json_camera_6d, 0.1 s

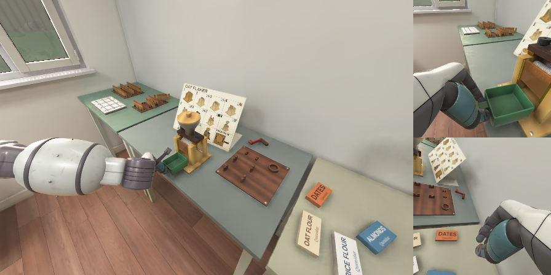R 556 50 363, 3 79 61, -14 -60 79, 4, tips 21 46 153, 30 70 154, 6 71 155. L -195 142 695, 33 47 82, 74 42 -53, 3, tips 22 -41 153, 24 -73 155, 9 -56 78. Base. Head 22 37. Camera 572, 0 -80 -60
{"right": {"position": [0.556, 0.050, 0.363], "rotation": [-0.990, 0.105, -0.094, -0.138, -0.599, 0.788], "gripper": 0.004, "thumb": [0.021, 0.046, 0.153], "index": [0.030, 0.070, 0.154], "middle": [0.006, 0.071, 0.155]}, "left": {"position": [-0.195, 0.142, 0.695], "rotation": [0.593, -0.777, 0.210, 0.735, 0.417, -0.534], "gripper": 0.003, "thumb": [0.022, -0.041, 0.153], "index": [0.024, -0.073, 0.155], "middle": [0.009, -0.056, 0.078]}, "base": [0.000, 0.000, 0.000], "head": [0.384, 0.646]}

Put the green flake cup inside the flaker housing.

{"right": {"position": [0.556, 0.050, 0.362], "rotation": [-0.990, 0.105, -0.094, -0.138, -0.599, 0.788], "gripper": 0.004, "thumb": [0.021, 0.045, 0.153], "index": [0.030, 0.069, 0.154], "middle": [0.006, 0.071, 0.155]}, "left": {"position": [-0.198, 0.138, 0.700], "rotation": [0.616, -0.766, 0.185, 0.712, 0.440, -0.547], "gripper": 0.000, "thumb": [0.027, -0.066, 0.144], "index": [0.028, -0.048, 0.145], "middle": [0.009, -0.055, 0.079]}, "base": [0.000, 0.000, 0.000], "head": [0.382, 0.647]}
